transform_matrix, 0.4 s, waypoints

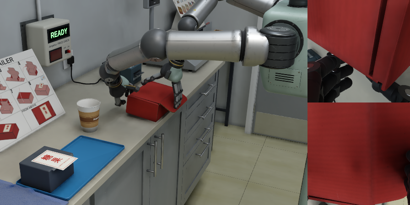R 544 -39 993, 35 1 -94, -94 -3 -35, 126, tips 0 -94 133, 23 75 146, 0 75 147, -23 76 146. L 706 -8 961, 10 -70 -71, 3 72 -70, 16, tips 0 18 144, 23 -16 147, 0 -16 147, -23 -16 146. Base. Camera -88 1413 1598, 39 -84 -37, -90 -43 2
right matrix: 0.033 -0.936 0.351 0.544 -0.999 -0.033 0.006 -0.039 0.006 -0.351 -0.937 0.993; gripper: 0.126; thumb: 0.000 -0.094 0.133; index: 0.023 0.075 0.146; middle: 0.000 0.075 0.147; ring: -0.023 0.076 0.146
left matrix: -0.994 0.032 0.100 0.706 -0.047 0.716 -0.696 -0.008 -0.094 -0.697 -0.711 0.961; gripper: 0.016; thumb: 0.000 0.018 0.144; index: 0.023 -0.016 0.147; middle: 0.000 -0.016 0.147; ring: -0.023 -0.016 0.146
base: 0.000 0.000 0.000

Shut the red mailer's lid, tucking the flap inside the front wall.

right matrix: 0.033 -0.929 0.368 0.549 -0.999 -0.031 0.011 -0.039 0.001 -0.369 -0.930 0.962; thumb: 0.000 -0.095 0.133; index: 0.023 0.072 0.148; middle: 0.000 0.075 0.146; ring: -0.023 0.070 0.148
left matrix: -0.994 0.032 0.100 0.706 -0.047 0.716 -0.696 -0.008 -0.094 -0.697 -0.711 0.960; gripper: 0.015; thumb: 0.000 0.017 0.144
